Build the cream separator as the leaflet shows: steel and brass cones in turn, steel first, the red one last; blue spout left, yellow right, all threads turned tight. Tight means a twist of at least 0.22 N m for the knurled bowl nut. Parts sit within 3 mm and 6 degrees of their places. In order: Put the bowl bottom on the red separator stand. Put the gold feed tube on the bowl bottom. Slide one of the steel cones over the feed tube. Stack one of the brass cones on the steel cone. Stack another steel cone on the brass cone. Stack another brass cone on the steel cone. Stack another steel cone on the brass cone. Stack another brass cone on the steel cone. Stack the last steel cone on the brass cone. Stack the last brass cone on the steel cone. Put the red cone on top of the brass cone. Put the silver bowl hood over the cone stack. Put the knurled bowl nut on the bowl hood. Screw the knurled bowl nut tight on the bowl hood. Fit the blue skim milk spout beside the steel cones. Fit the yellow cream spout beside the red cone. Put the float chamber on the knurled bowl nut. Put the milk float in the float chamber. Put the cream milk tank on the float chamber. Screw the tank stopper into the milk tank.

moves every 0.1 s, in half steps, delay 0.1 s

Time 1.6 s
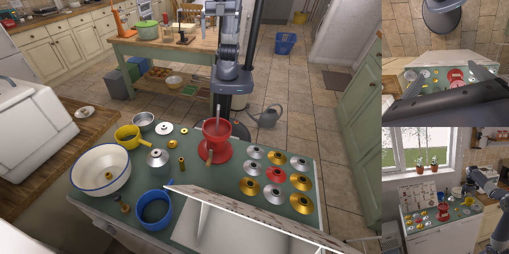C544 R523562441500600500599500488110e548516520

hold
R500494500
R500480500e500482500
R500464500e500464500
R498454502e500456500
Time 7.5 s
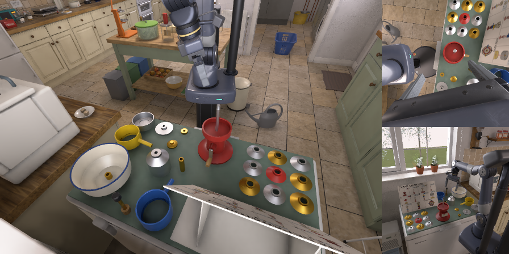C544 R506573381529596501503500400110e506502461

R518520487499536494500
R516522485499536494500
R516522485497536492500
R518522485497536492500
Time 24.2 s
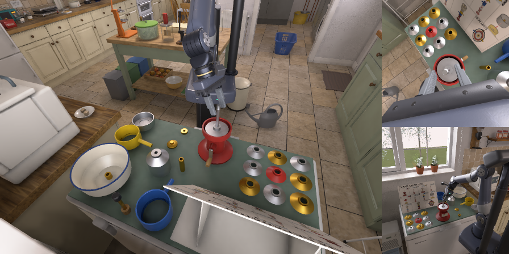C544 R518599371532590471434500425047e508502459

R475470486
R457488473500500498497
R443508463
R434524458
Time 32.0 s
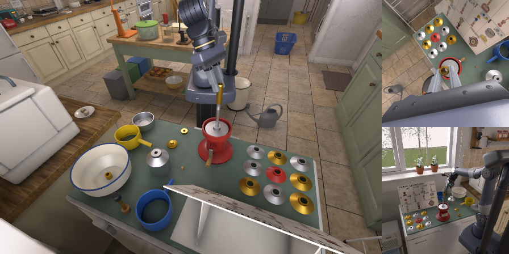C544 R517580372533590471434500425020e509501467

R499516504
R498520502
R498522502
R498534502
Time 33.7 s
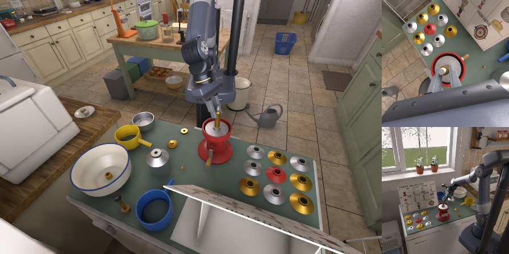C544 R517608372533590471434500425020e507503454

hold
R498500502
hold
hold
hold
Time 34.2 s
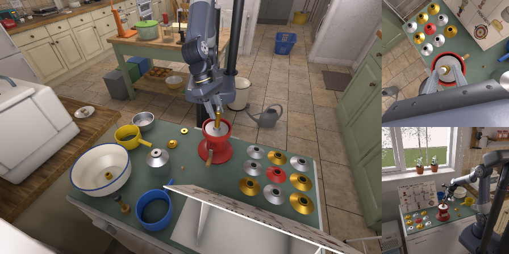C544 R517608372533590471434500425037e507503455

R500478500
R500456500
R498440500
R500438500
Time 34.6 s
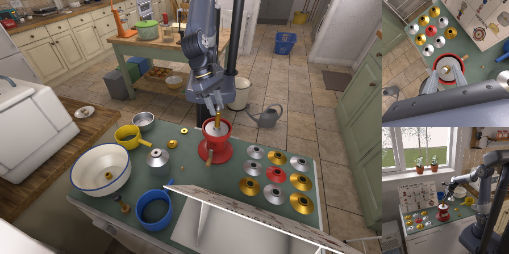C544 R517603372533590471434500425037e507503457

R509448494
R520468486500502500503
R538486471500504500500
R556502460500506500505
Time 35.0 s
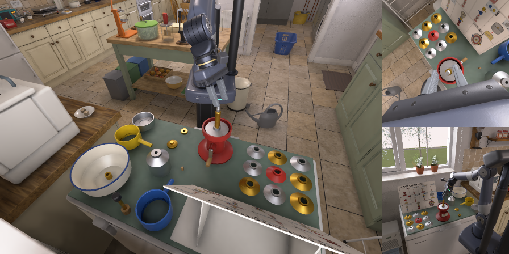C544 R521592370532590471433500426040e508502462

R563530455500508500500
R564554457498508500500
R558572460498508498500
R551582465500508498503
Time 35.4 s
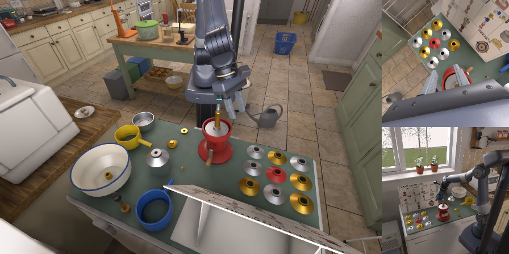C544 R535600360530590469429500430042e511504452

R543590468500506500500
R540590471498506500500
R540592473498508500500
R538590475500508498503
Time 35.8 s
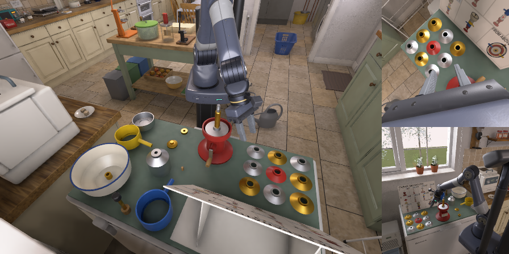C544 R544618354529590468426500433045e516511436

R536590476500506498500
R532580476498506500500
R526560483
R516540489
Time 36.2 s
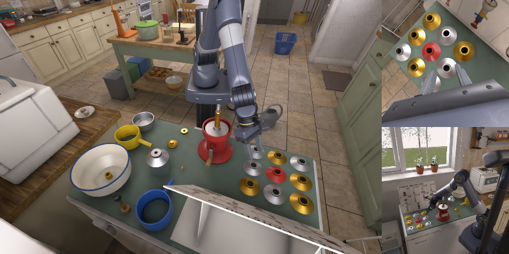C544 R552637348527590466422500437048e523521422

R507518495
hold
hold
R496498503500502500500
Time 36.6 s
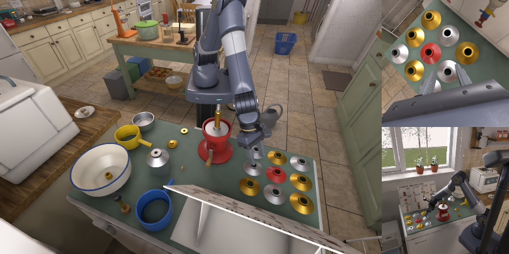C544 R555643346527590466422500437048e525525418

hold
hold
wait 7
R500514502
R500530502500500500494
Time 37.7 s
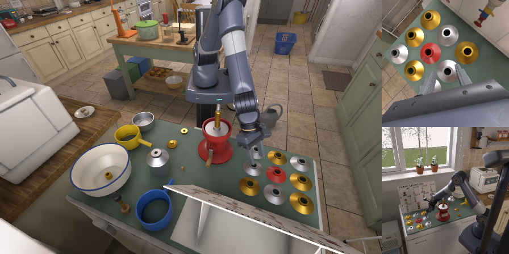C544 R555643346527590466422500438048e525525418

R500538500
R498536502500500500494
R498530502
R498522502
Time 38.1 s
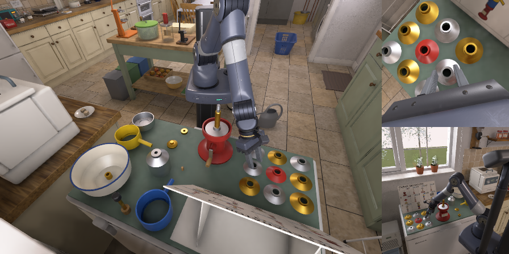C544 R555651346527590466422500438040e526529414

hold
R498502502
hold
R498498502500500500460
hold
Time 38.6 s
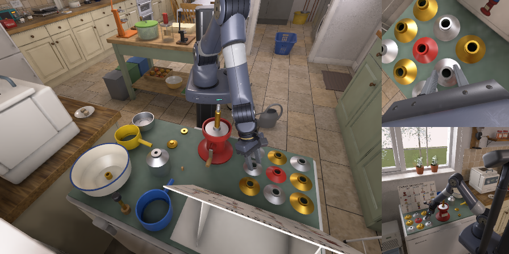C544 R555654346527590466422500438040e527531412

hold
hold
hold
hold
